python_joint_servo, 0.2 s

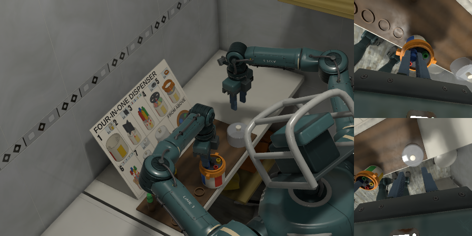R joints 115 39 -115 75 -69 87 23, 547 -270 191, 0 0 -100, 13 -99 0, 38. L joints 102 2 -105 74 107 -79 101, 478 -53 118, 0 -1 -100, 54 -84 1, 14. Torso joints 336. Base. Camera -467 706 1450, 60 -42 -68, -64 -76 -9
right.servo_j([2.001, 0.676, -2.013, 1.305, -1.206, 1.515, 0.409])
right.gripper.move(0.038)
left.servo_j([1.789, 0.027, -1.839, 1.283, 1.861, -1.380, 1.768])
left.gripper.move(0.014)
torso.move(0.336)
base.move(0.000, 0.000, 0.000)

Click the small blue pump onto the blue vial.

right.servo_j([1.995, 0.669, -2.013, 1.288, -1.204, 1.518, 0.400])
left.servo_j([1.750, 0.018, -1.861, 1.270, 1.842, -1.358, 1.762])
left.gripper.move(0.008)
torso.move(0.335)
